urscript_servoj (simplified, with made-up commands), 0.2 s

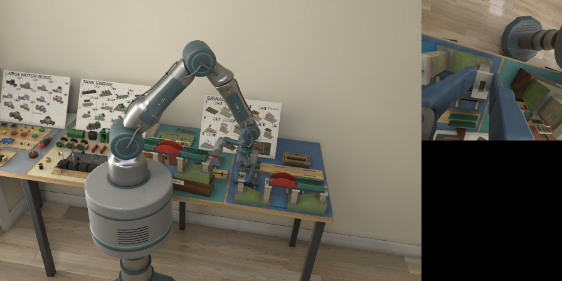R joints 90 36 114 5 35 -71, 45 -471 124, 4 9 -99, 38 92 10, 30. Torso joints 248. Base. Camera -1202 -16 1102, 83 -21 -52, -22 -97 5
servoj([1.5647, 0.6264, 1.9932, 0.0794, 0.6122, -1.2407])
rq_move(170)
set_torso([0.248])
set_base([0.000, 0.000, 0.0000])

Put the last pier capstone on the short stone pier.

servoj([1.5667, 0.6386, 1.9851, 0.0824, 0.6160, -1.2524])
rq_move(255)
